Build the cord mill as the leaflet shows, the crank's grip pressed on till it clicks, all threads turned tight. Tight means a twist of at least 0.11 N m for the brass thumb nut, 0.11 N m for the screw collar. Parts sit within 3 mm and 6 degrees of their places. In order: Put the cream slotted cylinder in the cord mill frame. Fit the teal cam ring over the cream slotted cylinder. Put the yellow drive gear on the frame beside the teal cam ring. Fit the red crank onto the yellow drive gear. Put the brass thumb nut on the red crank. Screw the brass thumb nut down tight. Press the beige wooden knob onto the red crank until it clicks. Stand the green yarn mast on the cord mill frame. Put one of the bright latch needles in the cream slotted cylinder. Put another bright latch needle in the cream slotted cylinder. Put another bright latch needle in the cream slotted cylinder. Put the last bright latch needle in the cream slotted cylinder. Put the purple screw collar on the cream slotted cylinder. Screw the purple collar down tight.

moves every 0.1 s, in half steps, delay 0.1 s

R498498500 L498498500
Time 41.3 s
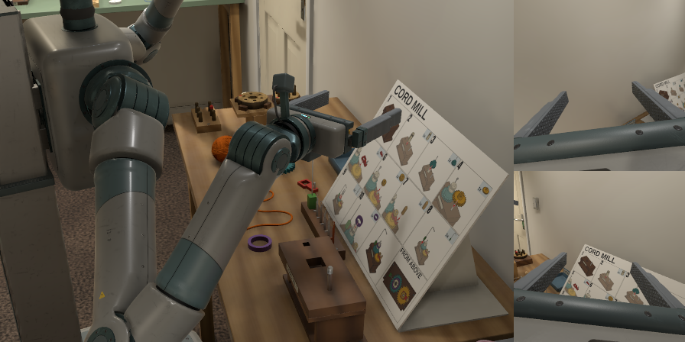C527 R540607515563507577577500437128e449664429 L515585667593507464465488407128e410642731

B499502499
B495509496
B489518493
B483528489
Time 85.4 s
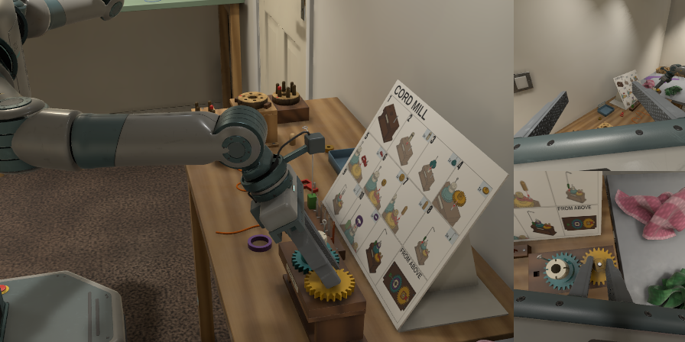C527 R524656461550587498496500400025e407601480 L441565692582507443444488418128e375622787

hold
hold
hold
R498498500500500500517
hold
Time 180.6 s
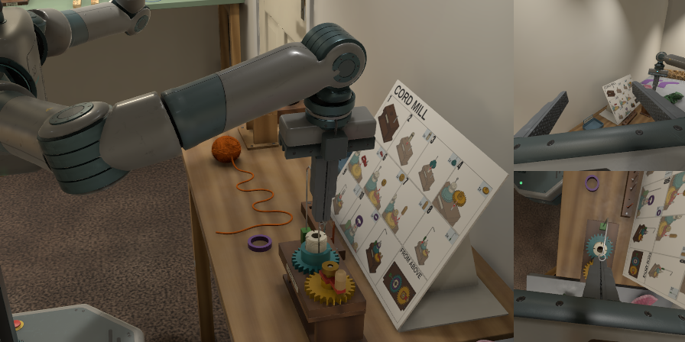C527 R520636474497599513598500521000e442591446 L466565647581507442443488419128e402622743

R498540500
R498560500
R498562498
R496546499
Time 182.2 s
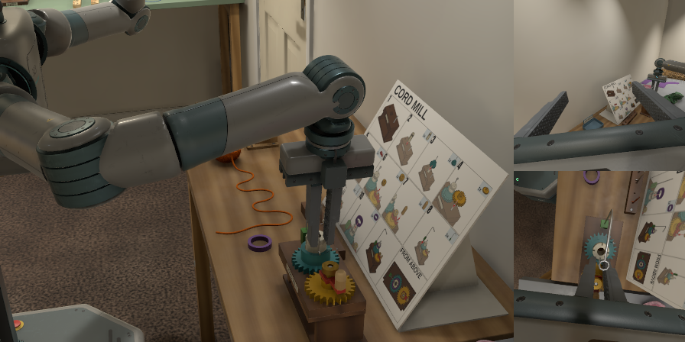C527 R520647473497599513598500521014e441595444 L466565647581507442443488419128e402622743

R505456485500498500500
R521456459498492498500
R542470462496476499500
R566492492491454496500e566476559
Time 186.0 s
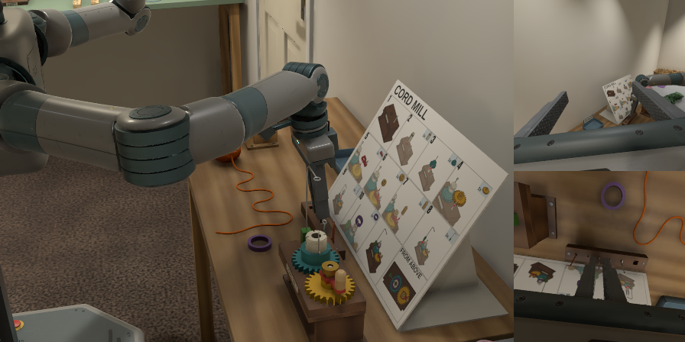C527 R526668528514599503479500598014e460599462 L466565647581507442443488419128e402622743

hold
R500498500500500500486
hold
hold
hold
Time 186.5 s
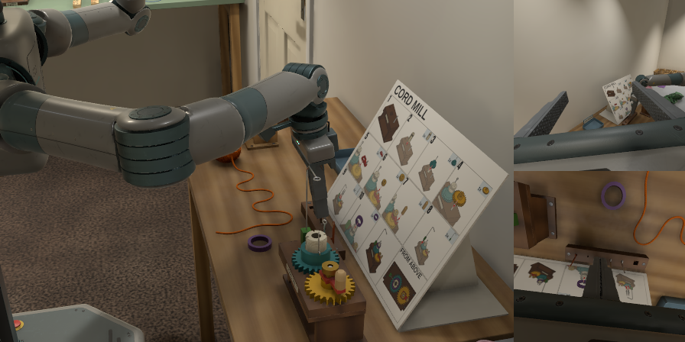C527 R526668528514599503479500598000e460599462 L466565647581507442443488419128e402622743

R498488500
R498468500
R498448498502508500500
R499436494500520500500e499466506
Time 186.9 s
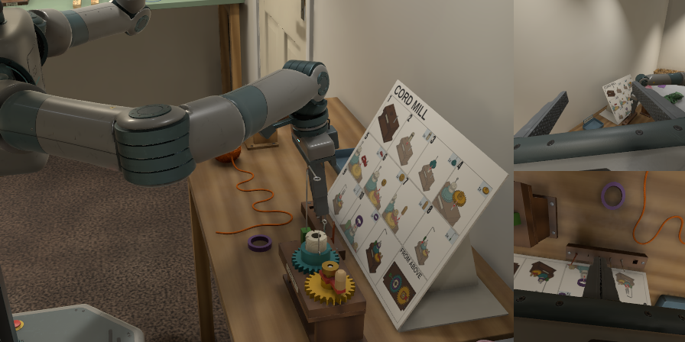C527 R526666528514599503479500598000e460599462 L466565647581507442443488419128e402622743

R500432490500538500500
R501436484500560500500
R502438479500576500500
R501442475500586500500
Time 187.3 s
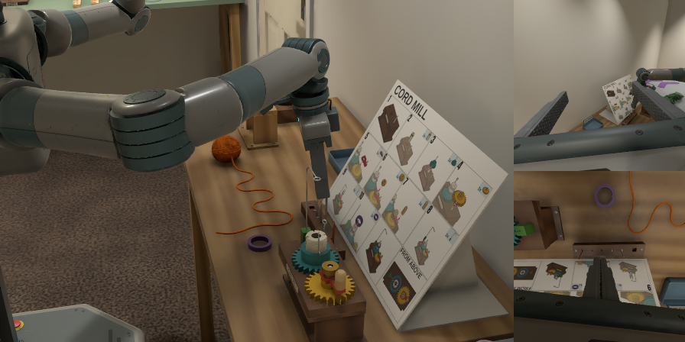C527 R526656527514599500501500600000e460593463 L466565647581507442443488419128e402622743

R501444473500590500500
R502448469500592500500
R501452463500592500500
R502458459500592500500e502474512
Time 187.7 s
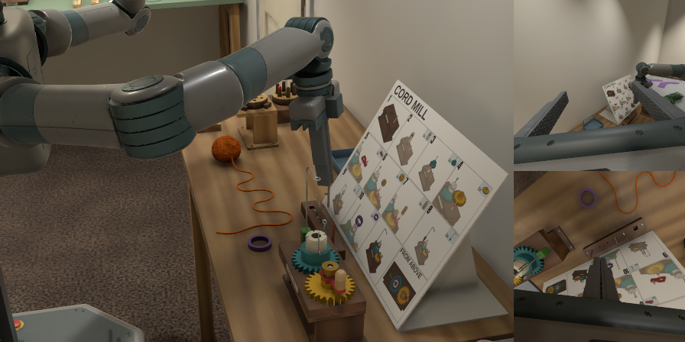C527 R527647522512599494549499587000e460589464 L466565647581507442443488419128e402622743

R504462455500592500500e500474510
R505468450500592500500
R506470446500592500500
R506474444498592500500
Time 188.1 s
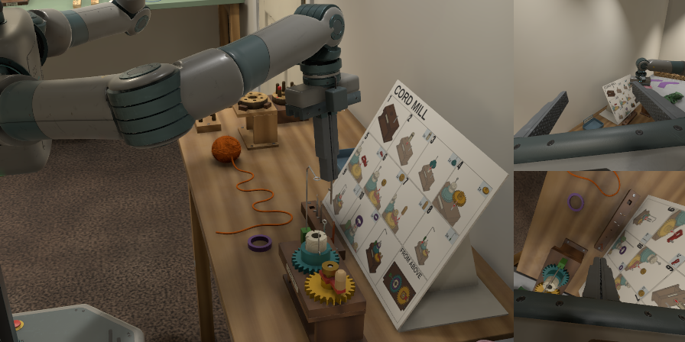C527 R528642515507599489585500553000e460585465 L466565647581507442443488419128e402622743

R505476442498592498500
R505476442498592498500
R505478442500590498500
R505480442500590500500e501490506
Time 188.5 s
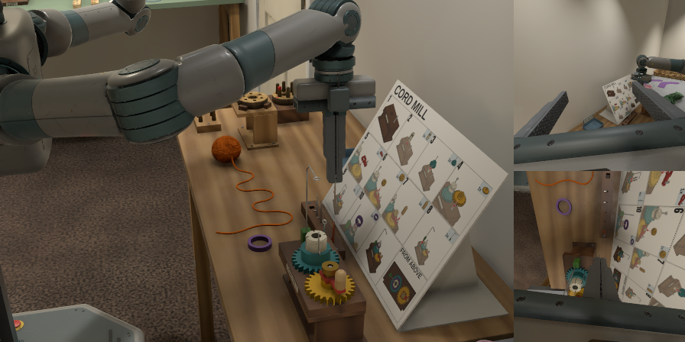C527 R529638506501599486600499504000e460584466 L466565647581507442443488419128e402622743

R506482444500592500500
R506482444500592500500
R506480444500592500500
R506482444500592500500
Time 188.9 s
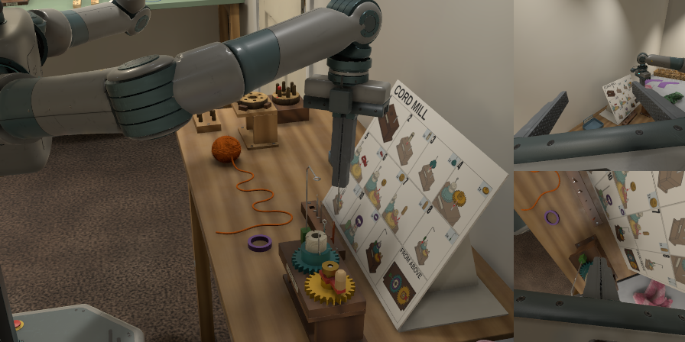C527 R530635497494599488590500455000e460582466 L466565647581507442443488419128e402622743

R508484444500592500500
R508486444498590498500
R506488446498586498500
R503492451498580498500
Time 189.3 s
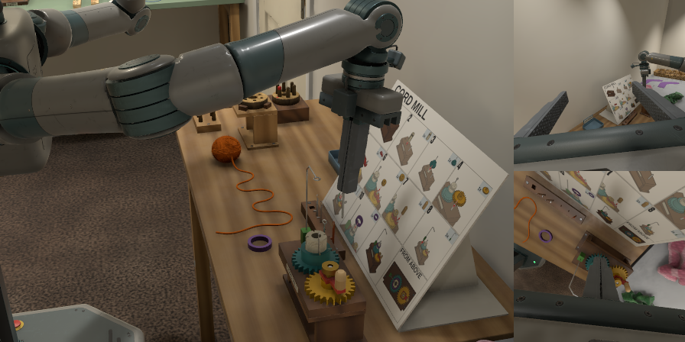C527 R532633488489599492557500418000e460582466 L466565647581507442443488419128e402622743

R490498457500566500500
R473504466500548500500e481502475
R458506473500530500500
R454506482
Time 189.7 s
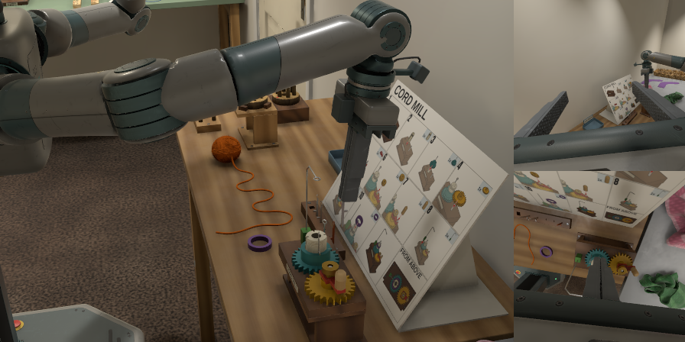C527 R530633481487599497524500403000e458583465 L466565647581507442443488419128e402622743

R459504487
R473502495
hold
hold
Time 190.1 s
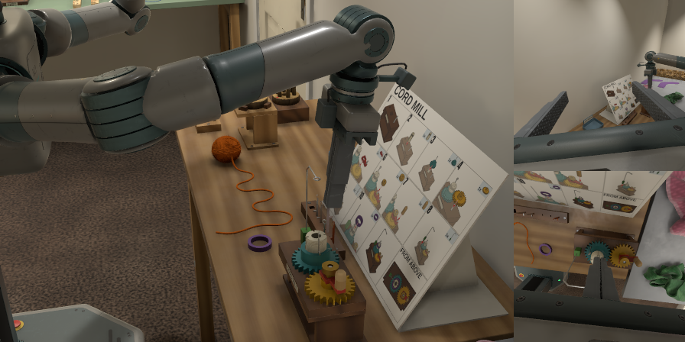C527 R525634479487599497520500402000e453583458 L466565647581507442443488419128e402622743

hold
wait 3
R496500503
R495500505500498500500
R495502505
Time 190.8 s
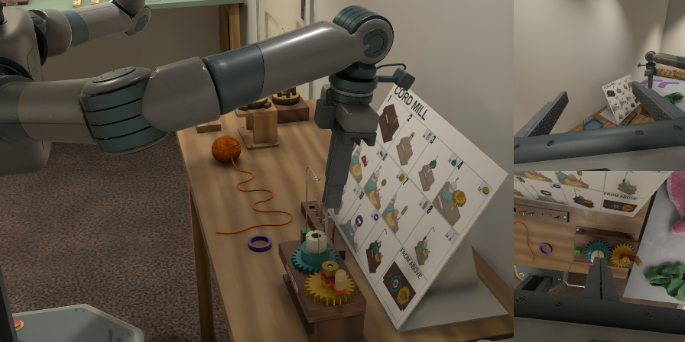C527 R524634479487599497520500402000e453584458 L466565647581507442443488419128e402622743

R497504505
R498506502
R498508500
R498506500
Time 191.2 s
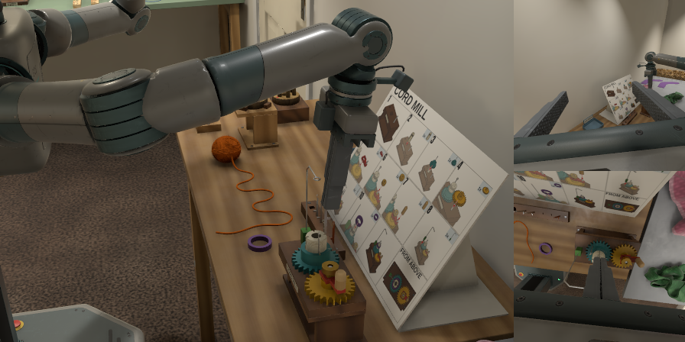C527 R524635480487599497521500402000e453584458 L466565647581507442443488419128e402622743

hold
hold
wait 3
R496518501
R496540501
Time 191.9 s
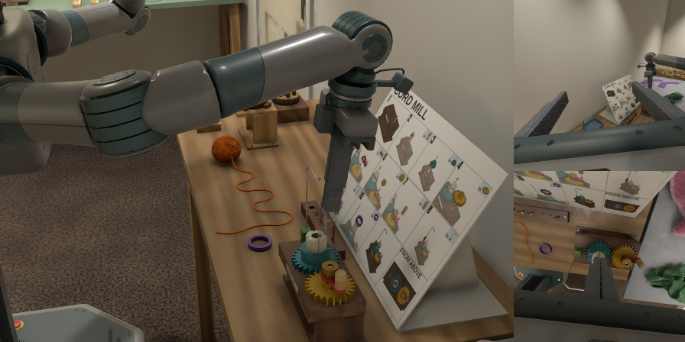C527 R524636480487599497521500402000e453584457 L466565647581507442443488419128e402622743

R496560501
R498562500
R498546500
R498524500502502500500
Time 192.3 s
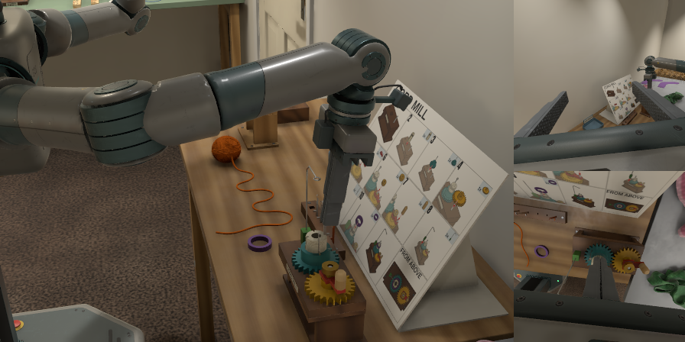C527 R524644480486599497521500402000e452588456 L466565647581507442443488419128e402622743

hold
hold
R498498500500500500500
hold
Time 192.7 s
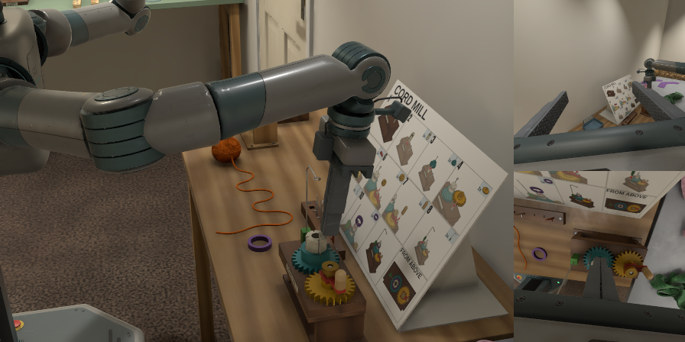C527 R524647480486599498520501402000e452589455 L466565647581507442443488419128e402622743

R498498500500500500510
R498498500500500500508
hold
hold
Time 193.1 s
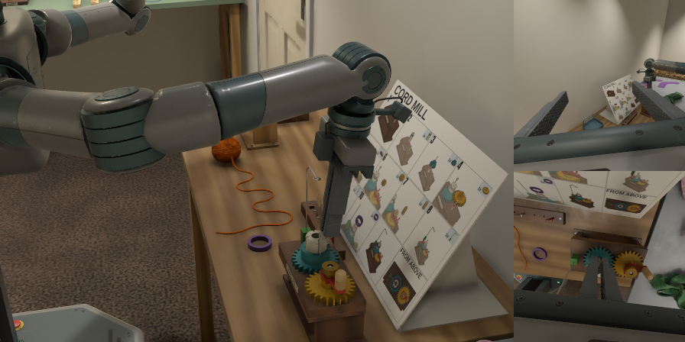C527 R524647480486599498520501402007e452589455 L466565647581507442443488419128e402622743

R498486502
R500468502
R518456509500496498500
R546456520499492496500
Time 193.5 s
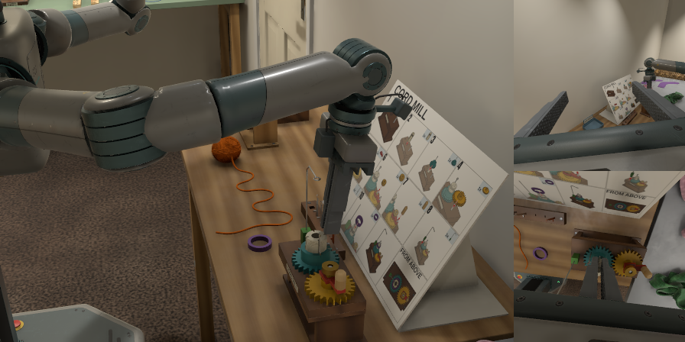C527 R524645480486599498521501402007e453589456 L466565647581507442443488419128e402622743

R556474538502476491500
R544496561507454482500e521490525
R521514578512434477500e492504491
R502522587517422472500
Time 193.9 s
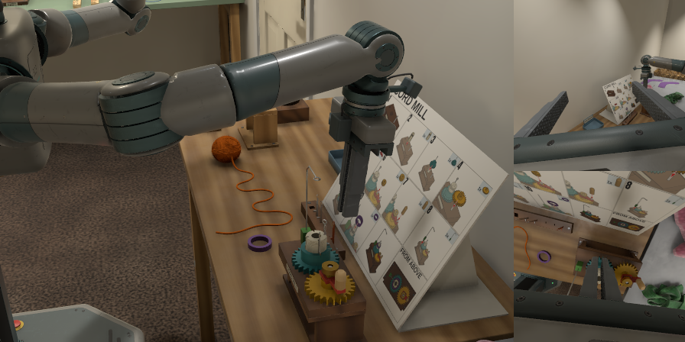C527 R532642486492600498535501406007e457586462 L466565647581507442443488419128e402622743

R493524593520418474500
R491528595524418475500
R492528597524418477500
R490528600529416480500
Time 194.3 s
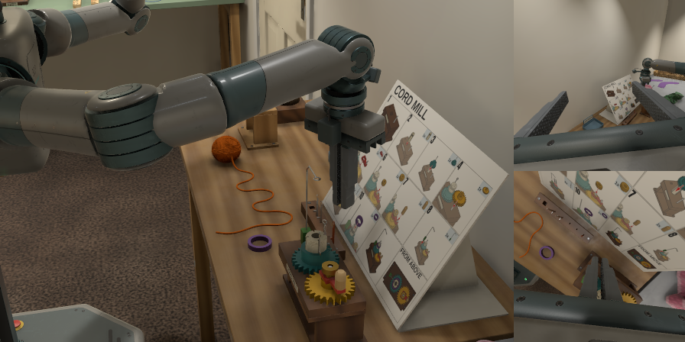C527 R532646501505600508572502431007e454589457 L466565647581507442443488419128e402622743

R486526600529416482500
R484524601532416486500
R482524599532418488500
R482524597533418492500e526532521
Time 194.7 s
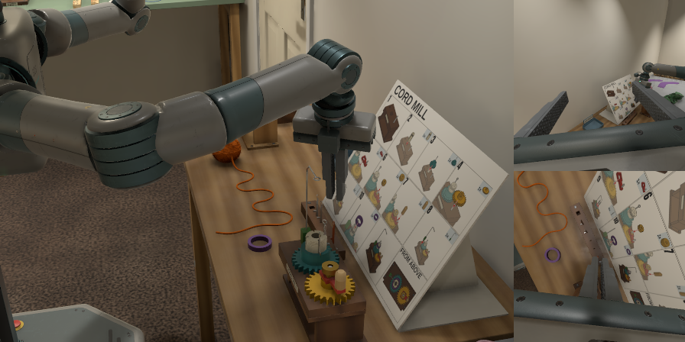C527 R530650517506596526596502471007e453595455 L466565647581507442443488419128e402622743

R482528589532424496500
R482532579528434499500
R486538558520450500500
R488542535513470502500
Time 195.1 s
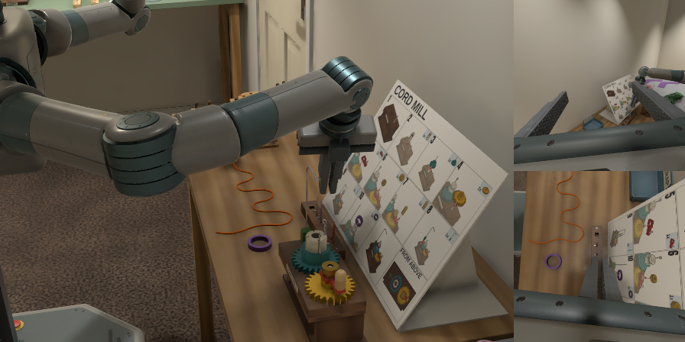C527 R528655531494591542599501512007e457600458 L466565647581507442443488419128e402622743

R493538516506486501500
hold
hold
hold
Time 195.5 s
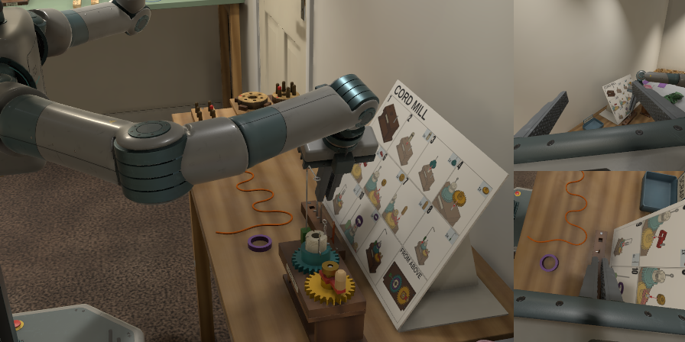C527 R527661534490589545598501521007e460604461 L466565647581507442443488419128e402622743

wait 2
R496512501500502498510
R494526501500506498500
R494534501
R496532501
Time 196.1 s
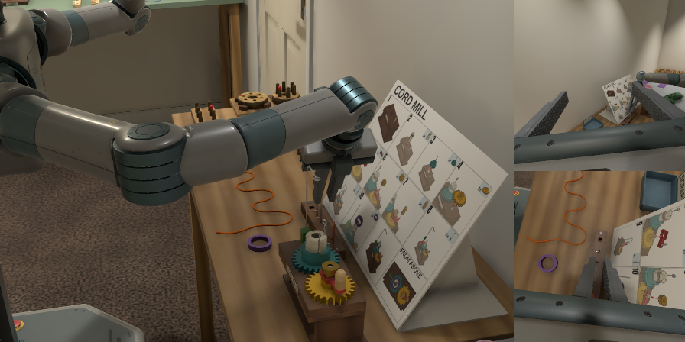C527 R527663534491589545598500520017e459605460 L466565647581507442443488419128e402622743

R498520500
hold
hold
hold
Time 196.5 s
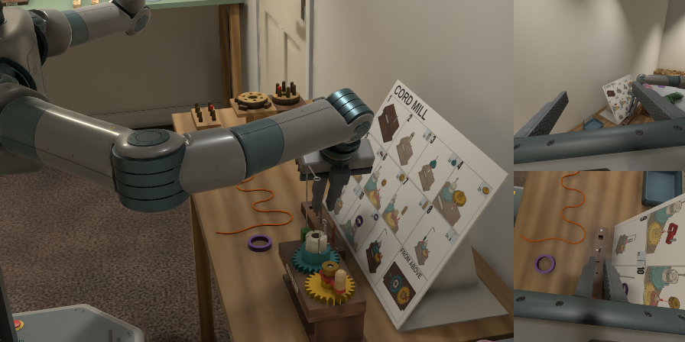C527 R527667534492589545598500518017e459607459 L466565647581507442443488419128e402622743

hold
R498498500500500500483
hold
hold
hold
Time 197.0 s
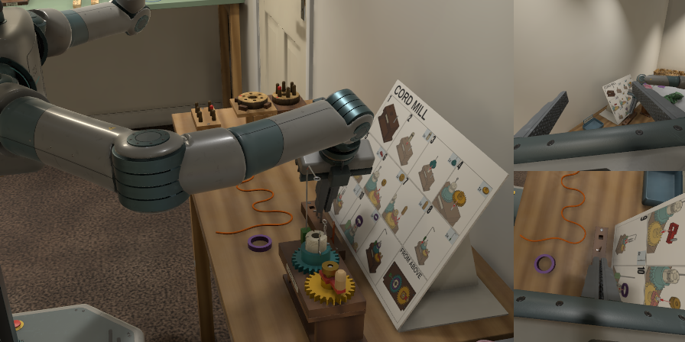C527 R526667534492589545598500518003e459607459 L466565647581507442443488419128e402622743

R498488500
R498468500
R498442498500506498500
R497416494500514498500
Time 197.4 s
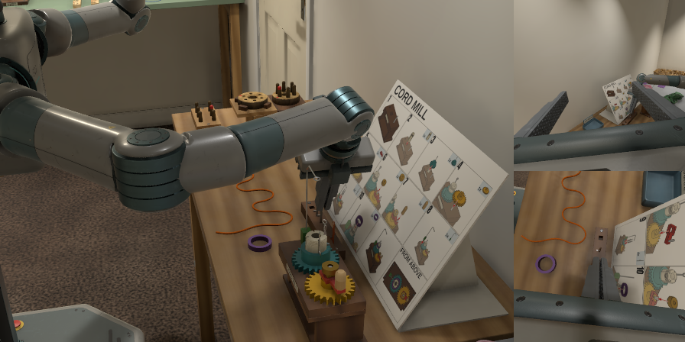C527 R526665534491589545598500518003e459606459 L466565647581507442443488419128e402622743

R498388488498532498500e478450482
R497358482498552500500e467436474
R495336474498570500500e458424469
R491324465498580500500
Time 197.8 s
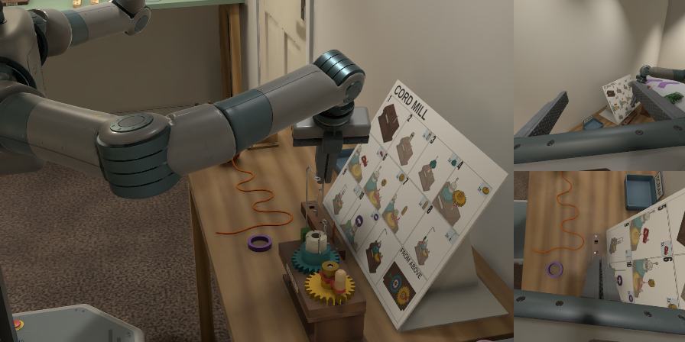C527 R527647532500589545600500500003e456600457 L466565647581507442443488419128e402622743

R483334444498586500500
R471356412498588502500
R457392380498590502500
R445430350500590502500
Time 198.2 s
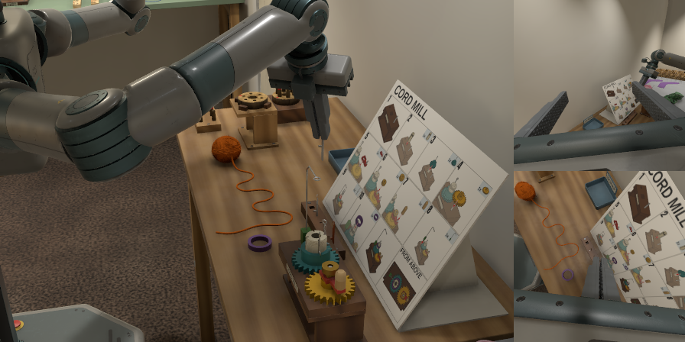C527 R524622522520590538589499455003e446589450 L466565647581507442443488419128e402622743

R436468335500588502500
R433502329500586500500
R441536346498582502500
R452570373498578502500
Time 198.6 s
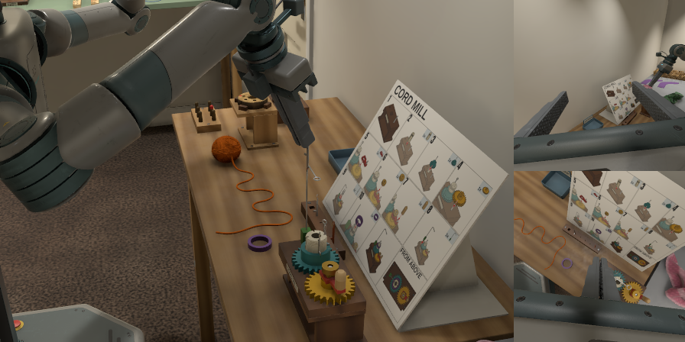C527 R515617496536590525558500418003e430592438 L466565647581507442443488419128e402622743

R475584411498566502500
R504582446498550500500
R528564474498532500500
R542540494500518500500e518490509
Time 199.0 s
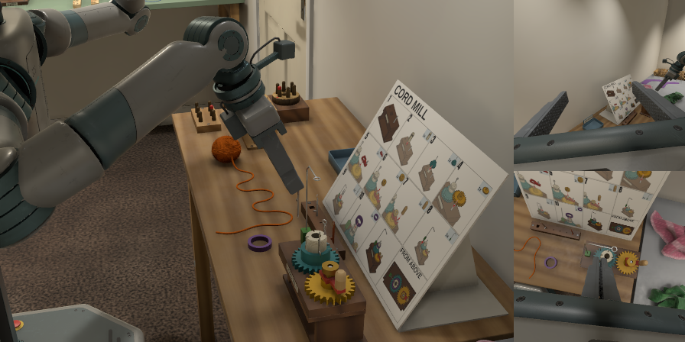C527 R511629482541590511526500403003e418600431 L466565647581507442443488419128e402623743

R537520503e525488512
Re518490509
R509498502
hold
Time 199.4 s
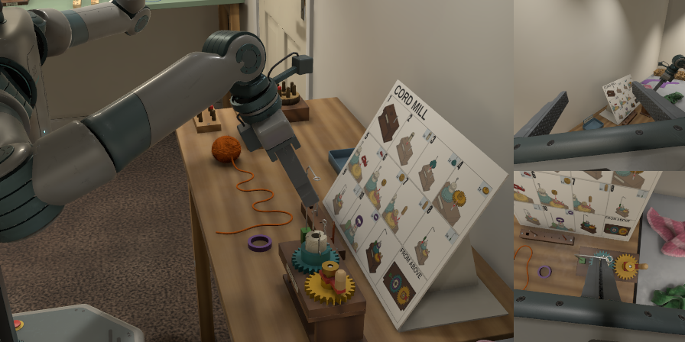C527 R517634482541591509520500402003e421599432 L466565647581507442443488419128e402622743

hold
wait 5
R496498503
hold
hold
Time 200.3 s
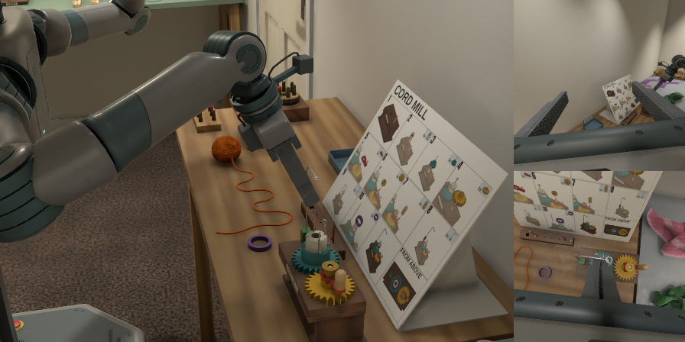C527 R517633482542590509521500402003e421599432 L466565647581507442443488419128e402622743

hold
R496498503
hold
R497500505
R498502502
R498506502
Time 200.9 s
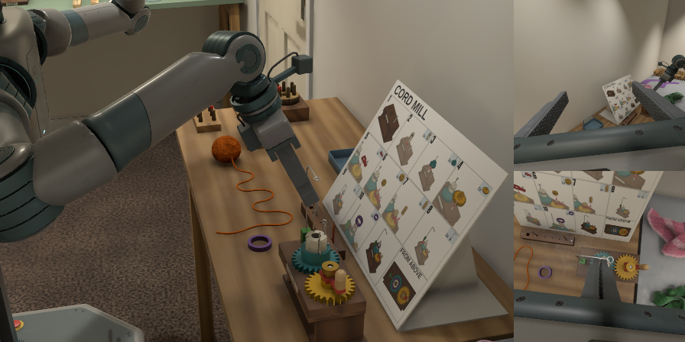C527 R517634482542590509521500402003e421599432 L466565647581507442443488419128e402622743

R498508500
hold
hold
hold
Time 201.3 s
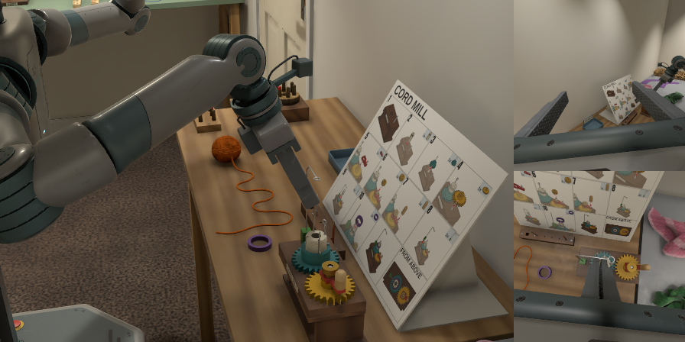C527 R517635482542590509521500402003e421600432 L466565647581507442443488419128e402622743

hold
R498520500
R498542500500498498500
R498562500
R496564501
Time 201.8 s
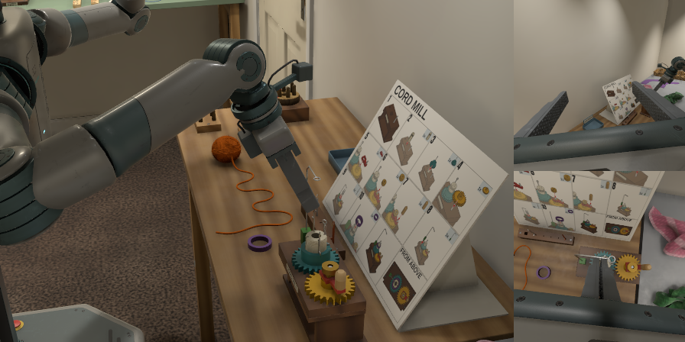C527 R517638482542590509521500402003e421601432 L466565647581507442443488419128e402622743

R496546501
hold
hold
hold
